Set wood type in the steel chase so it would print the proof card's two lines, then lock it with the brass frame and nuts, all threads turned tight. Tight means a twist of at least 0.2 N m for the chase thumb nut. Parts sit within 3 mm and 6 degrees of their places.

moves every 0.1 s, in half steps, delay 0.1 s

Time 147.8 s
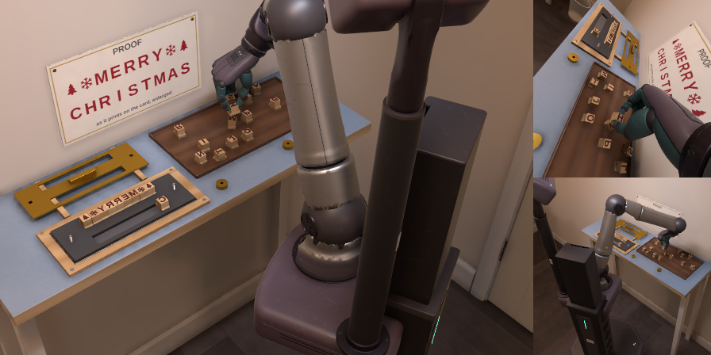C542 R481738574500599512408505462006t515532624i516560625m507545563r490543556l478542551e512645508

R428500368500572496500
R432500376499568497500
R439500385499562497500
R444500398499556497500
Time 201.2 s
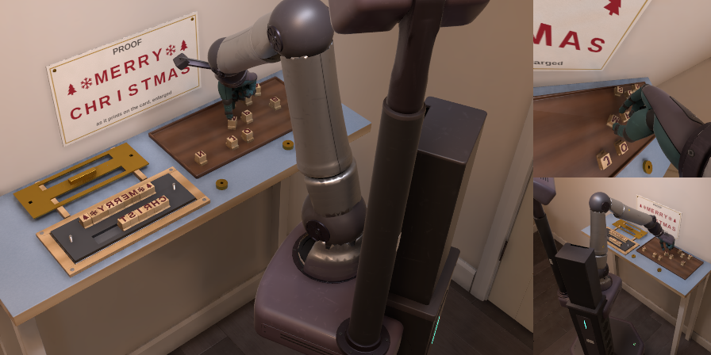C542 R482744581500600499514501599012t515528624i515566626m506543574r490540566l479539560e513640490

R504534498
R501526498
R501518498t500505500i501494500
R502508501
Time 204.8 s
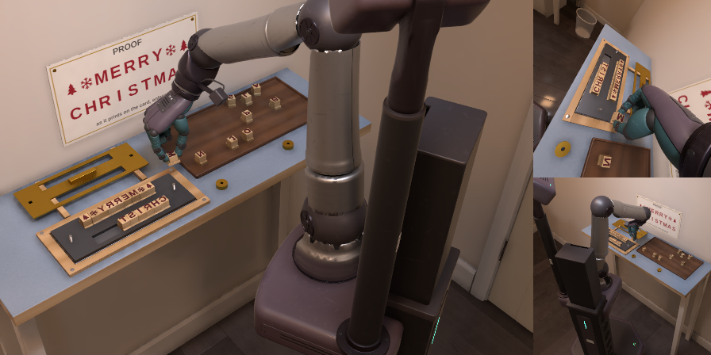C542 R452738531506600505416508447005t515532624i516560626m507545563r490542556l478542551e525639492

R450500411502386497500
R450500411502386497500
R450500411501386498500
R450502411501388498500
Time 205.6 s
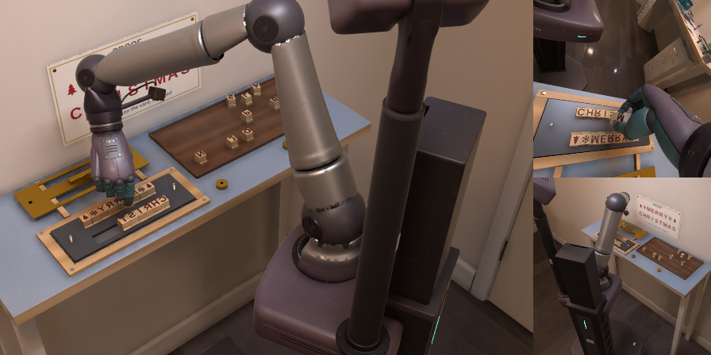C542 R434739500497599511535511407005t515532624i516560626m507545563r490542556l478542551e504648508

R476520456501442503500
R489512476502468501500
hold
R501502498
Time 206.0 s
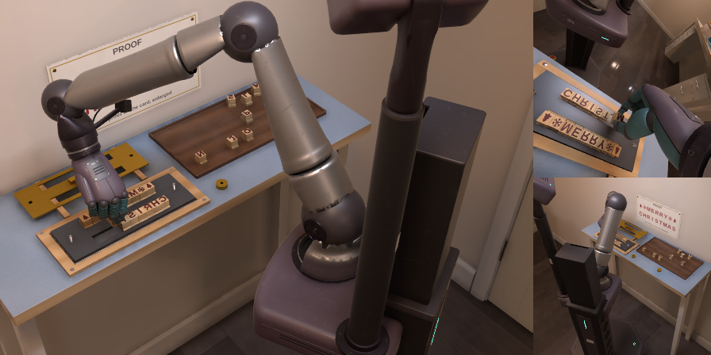C542 R429743493493599510564512424005t515532624i516560626m507545563r490542556l478542551e493653509

hold
hold
R502506501497504501500
R501516503496506502500
R502524504
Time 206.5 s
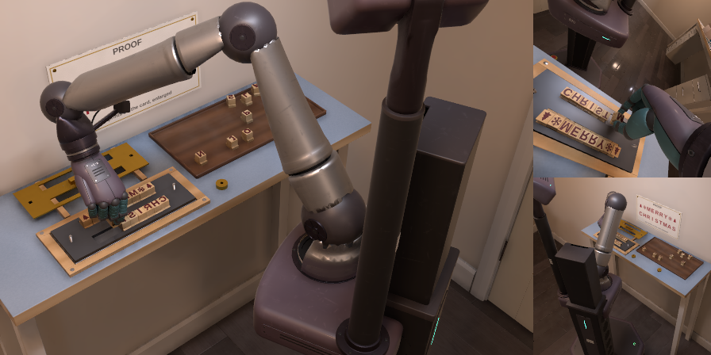C542 R429743493493599510564512424005t515532624i516560626m507545563r490542556l478542551e493654509

R504524505
R505520503
R504516500
R506510499498500499500
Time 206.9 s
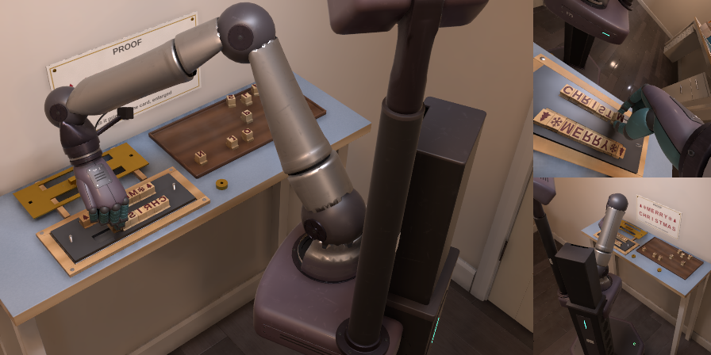C542 R429747493492599508562512423005t515532624i516560626m507545563r490542556l478542551e492655511

R504504498495500497500
R502502501490500494500
R500504504485500490500
R500506507486500489500
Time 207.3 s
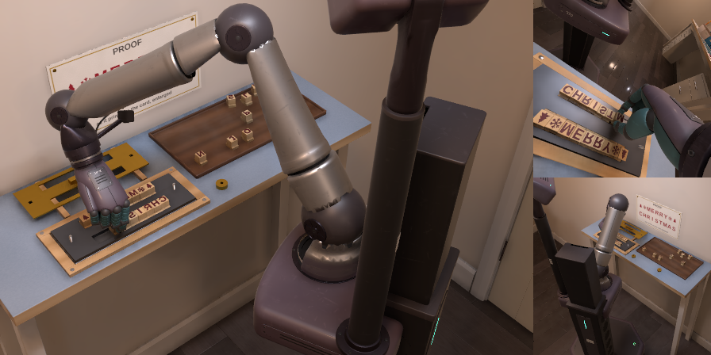C542 R430749493494600506562509422005t515532624i516559625m507545563r490542556l478542551e491656512

R498508506489500491500
R501504503494500494500
hold
R502500501
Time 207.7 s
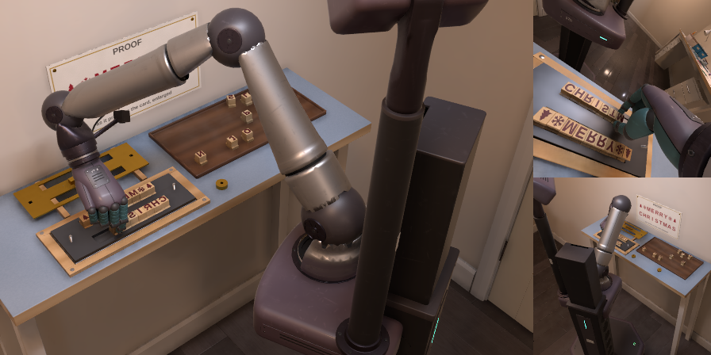C542 R429750494500600499563499422005t515532624i516560625m507545563r490542556l478542551e488660515

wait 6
Rt502509498i501492498
Rt500501500i500499500
Rt500498500i500502500
Rt500496500i500504500
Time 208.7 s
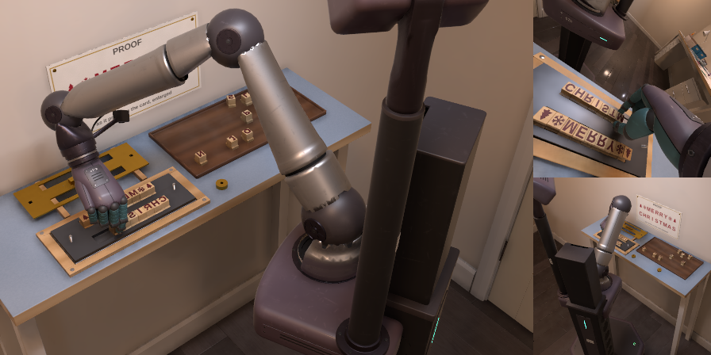C542 R429750494500600499563499422007t515531625i516561626m507545563r490542556l478542551e488660515

Rt500496500i500504500
Ri500503500
Rt500497500
hold
hold
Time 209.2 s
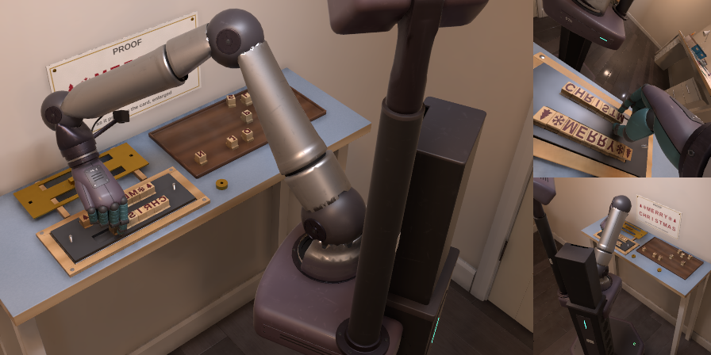C542 R429750494500600499563499422013t515527625i516565626m507545563r490542556l478542551e488660515

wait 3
R503496502
R503490502
R504476505500504500500t500501500i499501500m500499502r500499502l500499501
R508454510500508500500m500499506r500500504
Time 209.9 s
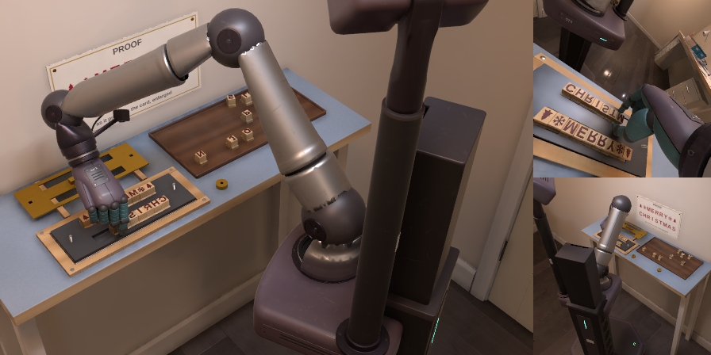C542 R429749494500600499563499422014t515526625i516565626m507545563r490542556l478542551e488660515

R520444532501526498500m500498507r500499503l501498505
R539444565503552495500t500501500m500500507r500499506l501499503
R555460599504580491500
R568478624502600489500m500501503r500500504l501499503
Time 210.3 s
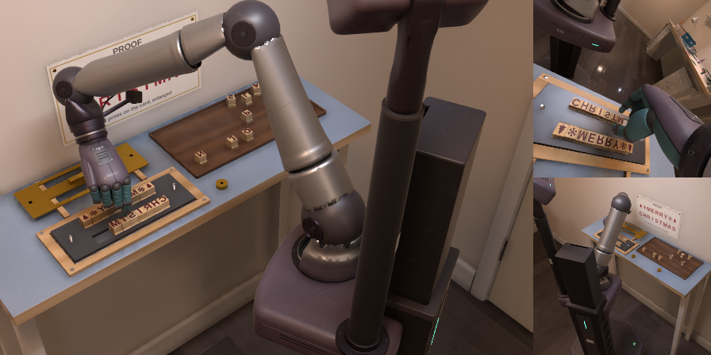C542 R433741501502600500546499411013t515527625i515566626m507543571r490540562l478540555e494655515

R574492636500612488500m500500502r500500502
R578498641499616487500m499500502r500500502
R580500642497616486500l500500502
R579500643497614486500m500500501
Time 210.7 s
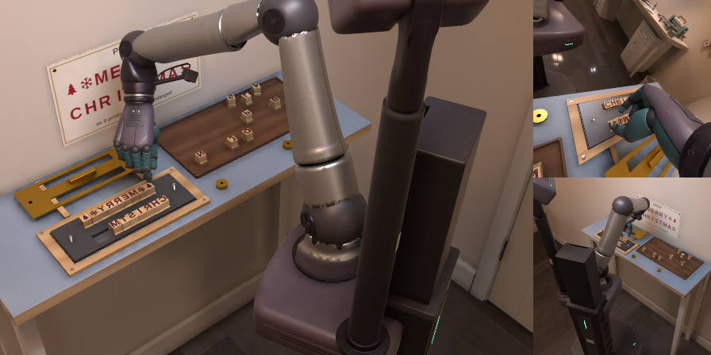C542 R446739524508600497482498402013t515527624i515566626m506543574r490540566l479538558e510649515

R579500643494614487500
R579500643493616488500
R580500642491616492500
R580502642490616494500
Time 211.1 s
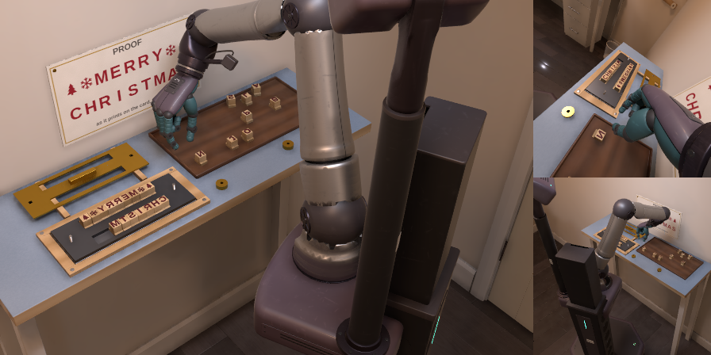C542 R459739549510598486423499437013t515527624i515566626m507543574r490540566l479539559e520647516

R583502641489614495500
R583502641488614497500
R584500639487614499500
R584500639487616501500
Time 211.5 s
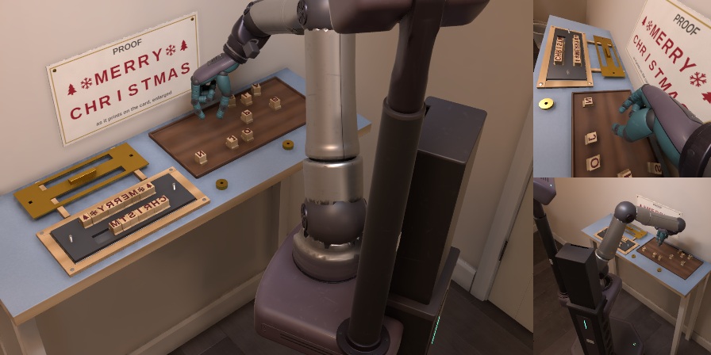C542 R472739573499597474400499501013t515527624i515566626m507543574r490540566l479539559e526647517

R584502639489616502500
R583506637490616505500
R579514632491612506500
R574524621493604507500
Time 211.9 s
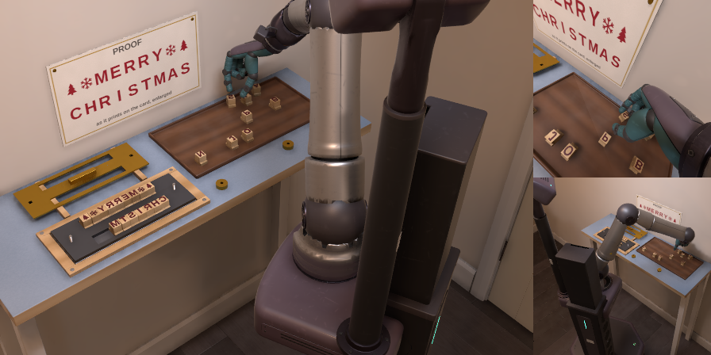C542 R486740597478594474424500565013t515527624i515566626m507543574r490540566l479539559e529648519

R561528598496586507500
R539522565500558504500
R518514535501532503500
R506506513
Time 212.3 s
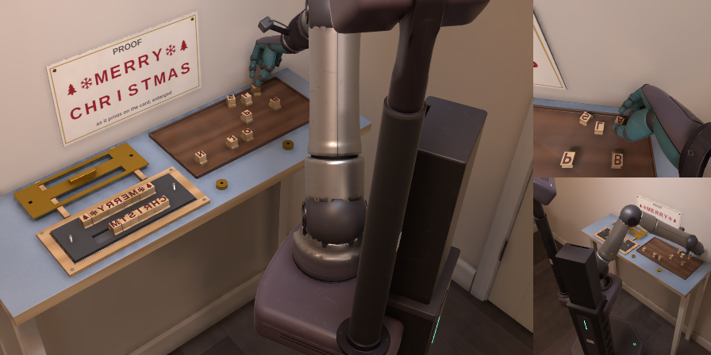C542 R496744614465592485463501593013t515527624i515566626m507543574r490540566l479539559e529650523

hold
hold
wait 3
R498498496
R496498495
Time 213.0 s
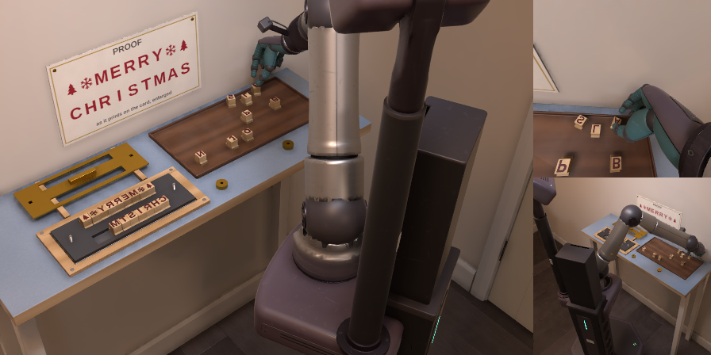C542 R496745615464592487466500594013t515527624i515566626m507543574r490540566l479539559e529651523

hold
hold
hold
R502504497501502498500
R505512496
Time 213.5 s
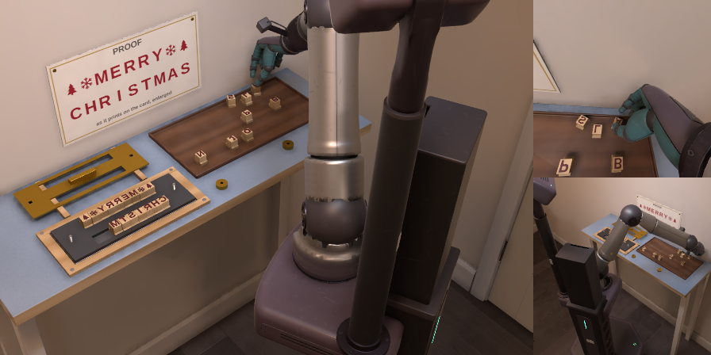C542 R495745615464592486466500594013t515527624i515566626m507543574r490540566l479539559e528651523

R504524498
R504530498
R501526498e497508512
R499518497t499505500i500494500
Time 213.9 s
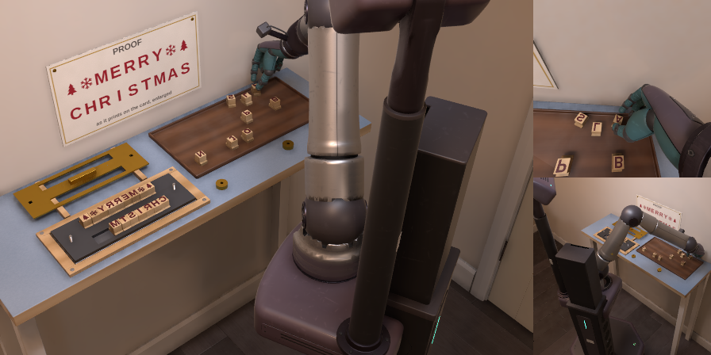C542 R496748615465593487466500594013t515527624i515566626m507543574r490540566l479539559e529651524

R499510497t500505500
Rt500505500i501493500
Ri500495500
R501498498t500506498i501493497m500500499
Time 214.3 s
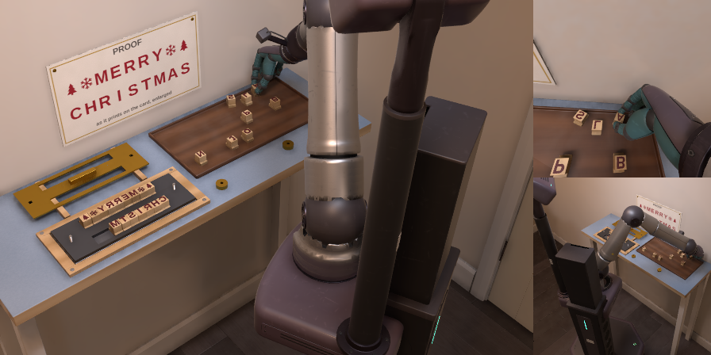C542 R496751615465593487467500594007t515531625i515562626m507543574r490540566l479539559e528652525

Rt501512496i502487495m500500497r500500497l500501498
Rt502517494i503484493l501500497
Ri503485495m500500497r500500497l501501497
Rm500500497r500500497l501501498
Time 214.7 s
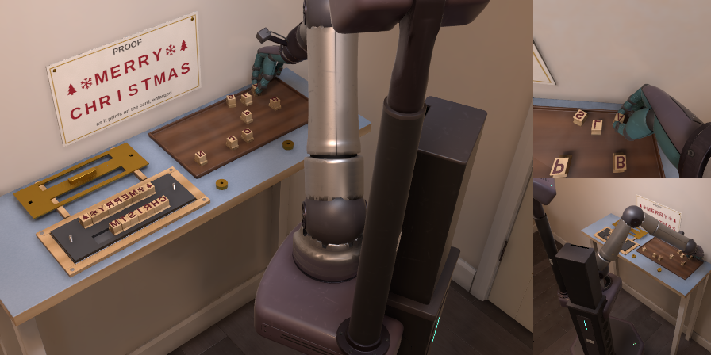C542 R496751615465593487467500594005t515532624i516560625m507543572r490540564l479539557e528652525

Rm500500497l501501498
Ri502484494m500500497r500500497l500500498
R501492498
R501484498t502514496m500500497r500501497l500500498
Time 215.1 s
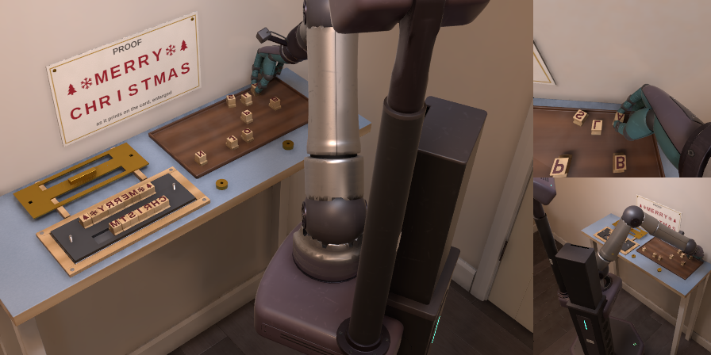C542 R496751615465593487467500594004t515533624i517560626m507544568r490540561l479540554e528652525

R500462496501498498500
R495444490500492500500m500500497r500501497l500501498
R480436468500474500500
R466440442498454499500
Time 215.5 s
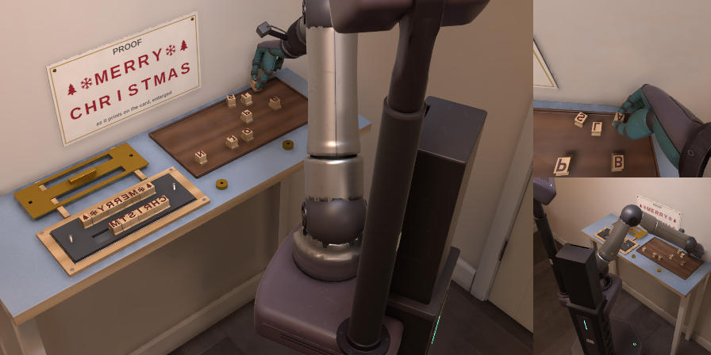C542 R496746615465593487465500594005t515532624i517560625m507544565r490541558l479540552e528651523

R446460411498428499500t502515495m500501498r500501499l500501499
R431476389497408498500
R422492374497396498500
R418496369497392498500
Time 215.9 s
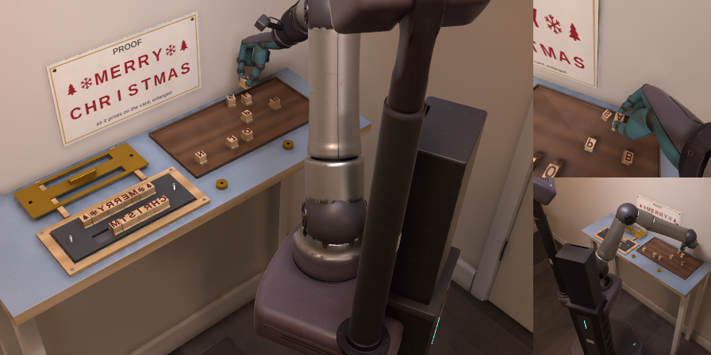C542 R488738601473593475434501575005t515532624i517560625m507545563r490542556l478542551e528648519

R418498364497390498500
R417500363498388496500
R415500362498388496500
R416500361498390496500
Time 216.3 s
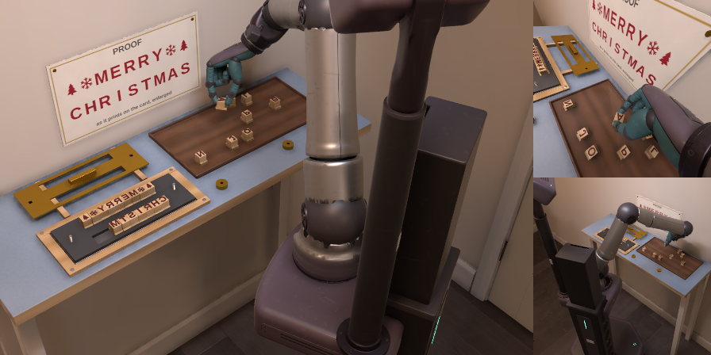C542 R475738578496593463402504520005t515532624i517560625m507545562r490542556l478542551e526649520

R416500361499390497500
R417500359499390497500
R418500357500390496500
R418498357500390496500
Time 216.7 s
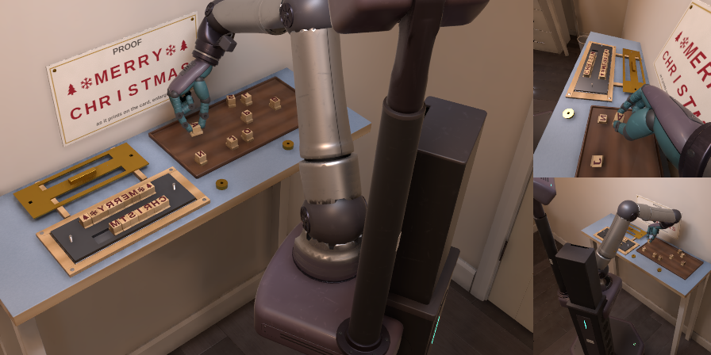C542 R461738555522593469411506456005t515532624i517560625m507545562r490542556l478542551e518650521

R419498355502392497500
R421498357501392498500
R424500356503392499500
R424500356503392499500
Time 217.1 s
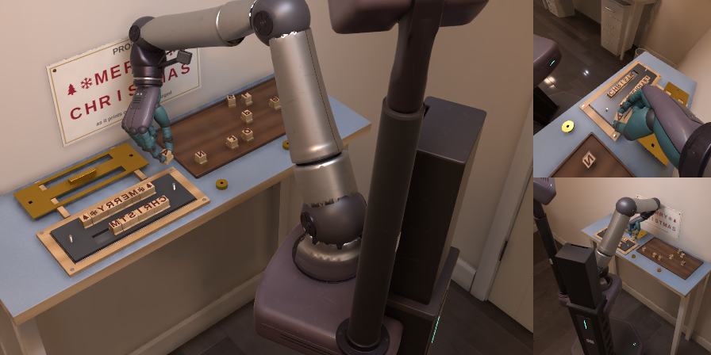C542 R448738531538592491457509410005t515532624i517560625m507545562r490542556l478542551e505653519

R425504357503392499500
R426508360502392501500
R432516369502398501500
R441524381502408501500e409538439
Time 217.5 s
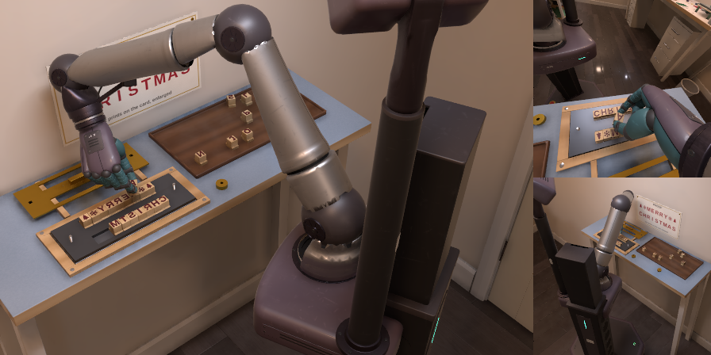C542 R434739507535592517521510403005t515532624i517560625m507545562r490542556l478542551e488658513

R459524412502434501500t503515495r499501500e431530448
R475518443501458503500e456520465
R489508476501480503500
hold
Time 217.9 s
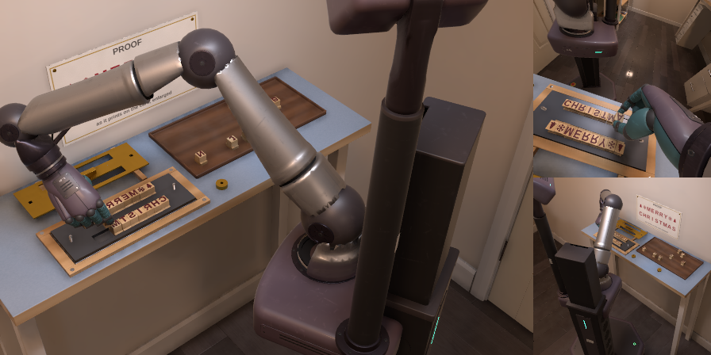C542 R425742491524592532561512422005t516532624i517560626m507545562r490543556l478542551e476664505

hold
hold
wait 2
R505498503
R507498504
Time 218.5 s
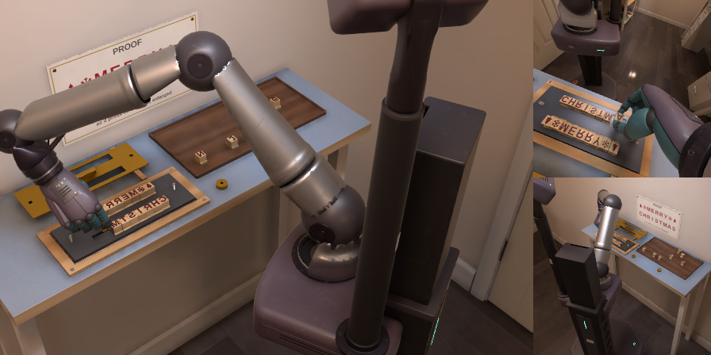C542 R424743490522592533564512424005t516532624i517560626m507545562r489543556l478542551e475664504

hold
hold
hold
R503508499499502502500
R504518500498504503500
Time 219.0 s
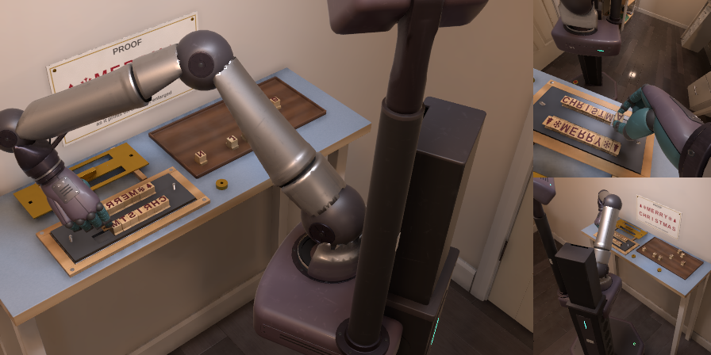C542 R425743490522592533564512424005t516532624i517560626m507545562r489543556l478542551e475664504

R506526502
R507526504
R505520503499500502500
R503514502
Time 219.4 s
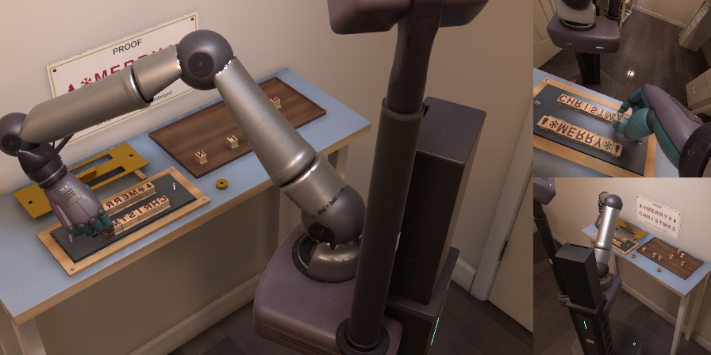C542 R425747490521593531562512423005t516532624i517560625m507545562r489543556l478542551e475664505

R504508500497500501500
R506504499495500497500
R503504502490500494500
R500504504488500490500
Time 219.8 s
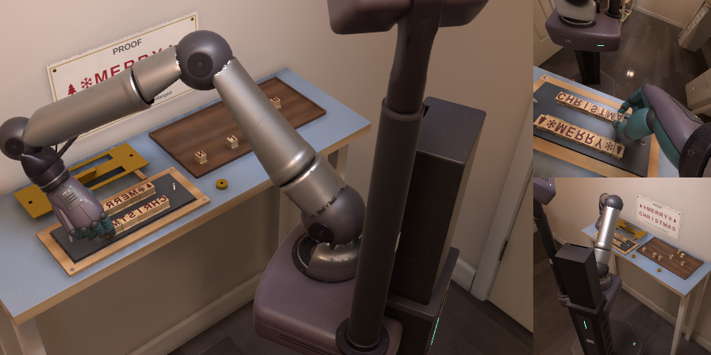C542 R426749490521593530562511422005t516532624i517560626m507545562r489543556l478542551e475665506

R498506506488500490500
R500506504489500491500
R501504503
hold
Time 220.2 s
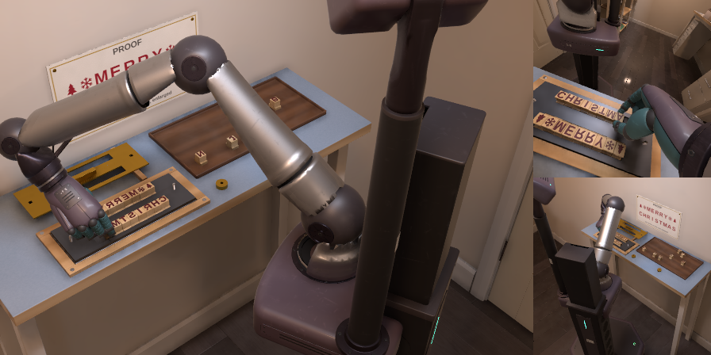C542 R425750490527593524562502422005t516532624i517560625m507545562r489543556l478542551e472669508

hold
Rt501512497i501488496
Rt500504499i500496499
Rt500499500i500501500
Rt500497500i500503500
Rt500496500i500504500
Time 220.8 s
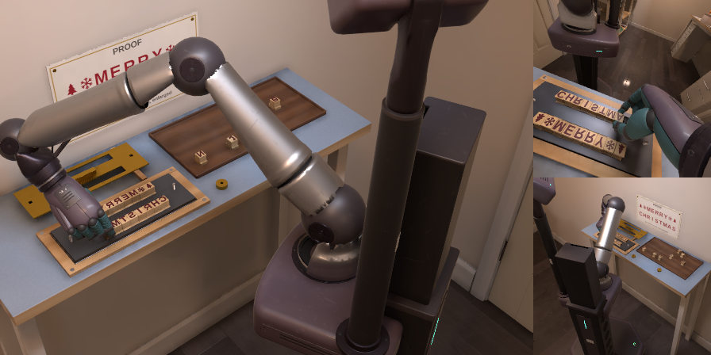C542 R426750490528593523563500422007t516531624i516561626m507545562r489543556l478542551e472670508

hold
Ri500503500
Rt500498500
Ri500502500
hold
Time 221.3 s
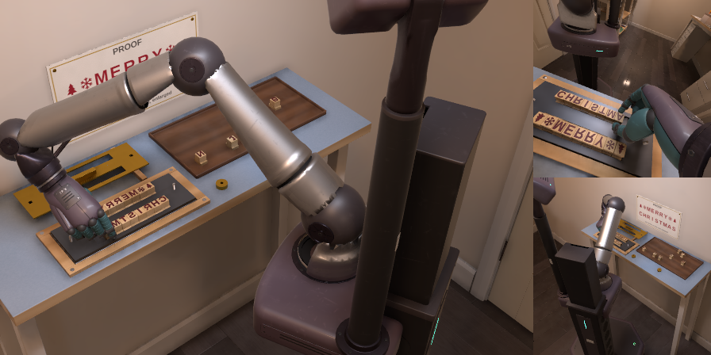C542 R425750490528593523562500422013t516527624i516565625m507545562r489543556l478542551e472670508

hold
R502492501
R503484502
R506464509500506500500t500501500m500499503r500499502l500499501
R511448519500516500500t499501500i499500500m500499507r500500504l501497503
R524442548500542500500m500498507r500499504l501498505
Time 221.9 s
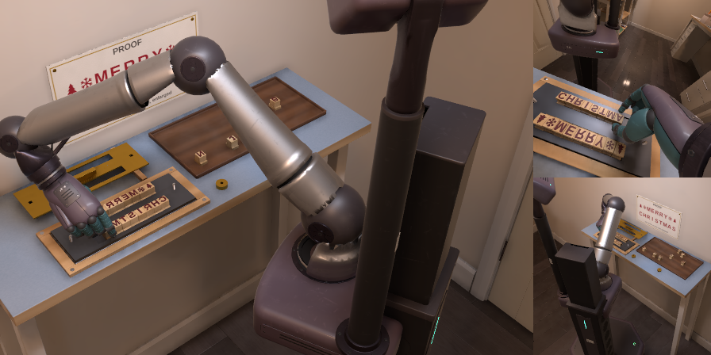C542 R426748491528593522562500422014t516527624i516566625m507544563r489543557l478541551e472669508

R538448577500568500500m500500506r501497504
R554466608498594499500m500500502r501498504l500500502
R563482624498608499500m500500502r500499505l500501503
R568494631498616499500m499500502
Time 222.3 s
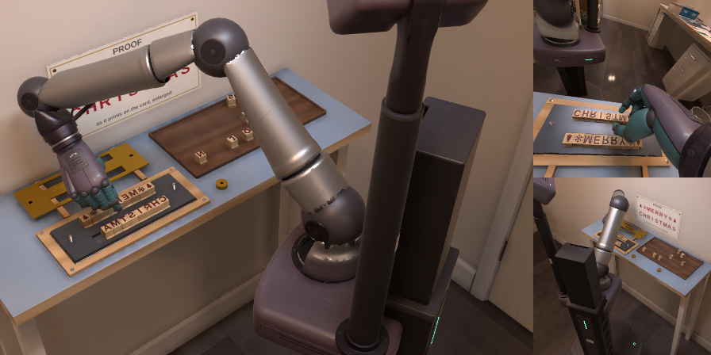C542 R431739502534593512532501405012t515528624i515566625m507543571r490540562l478539556e484662514

R569498633501618498500l500500502
R570498635501618498500m500500502
R570498635500616500500m500501502l501500501
R569500637500616500500l501500501
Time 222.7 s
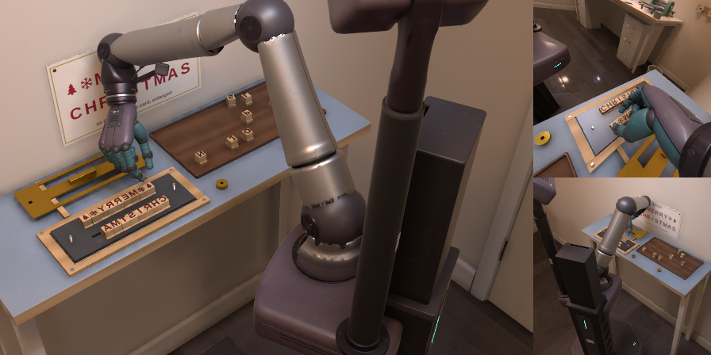C542 R442739524534593487463500407012t515528624i515566625m506543573r490540566l478540558e502655520

R570500635500616500500
R571500634500618500500l500499501
R572498632500618500500
R572498632502618501500
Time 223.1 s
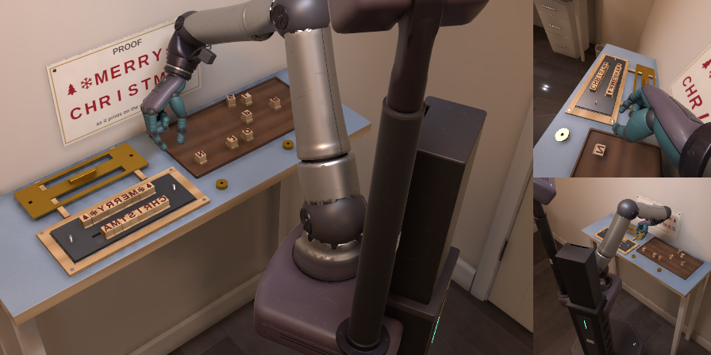C542 R453739547518593467412500453013t515528624i515566625m506544574r490540566l479539559e517650520

R570498631503616499500
R572498629501616498500
R571500626500616500500
R569504625500618500500
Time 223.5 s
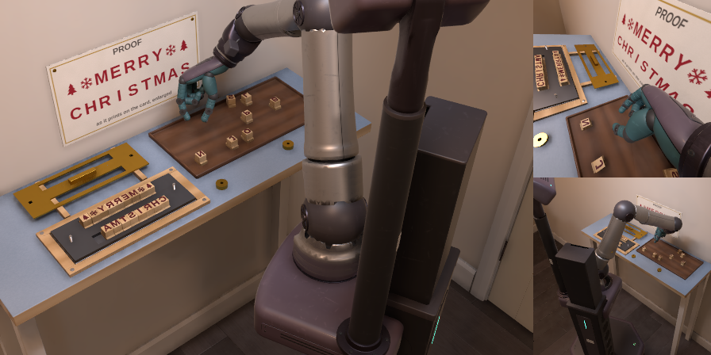C542 R464739570492593464402501522013t515528624i515566625m506544574r490540566l478539560e525647516

R569508623502616501500
R563516617503610499500
R556524602503598499500
R540524575503574499500
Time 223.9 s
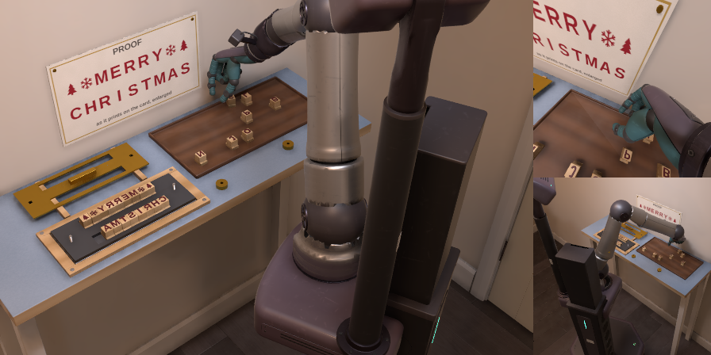C542 R476740592470593477440501580013t515528624i515566625m506544574r490540566l478539560e526645512

R523518546503546499500
R509510520501522498500
hold
hold
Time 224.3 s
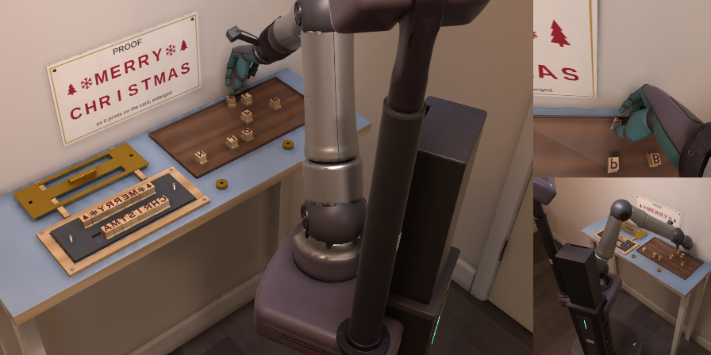C542 R481743603464593489471500596013t515528624i515566625m506544574r490540566l478539560e524645513

hold
hold
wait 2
R498498496
R496498495
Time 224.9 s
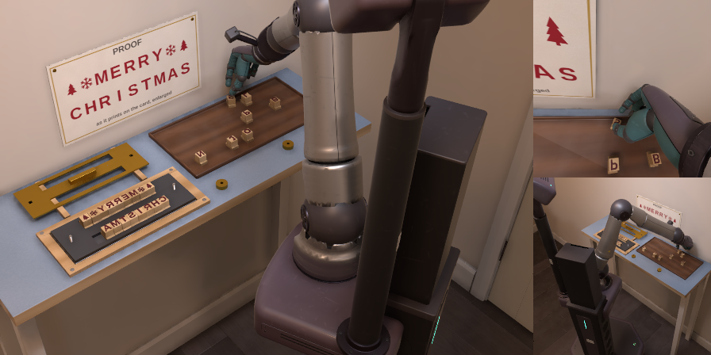C542 R481744603465593489472500596013t515528624i515566625m506544574r490540566l478539560e524645513

hold
R499500497
hold
hold
R506510499
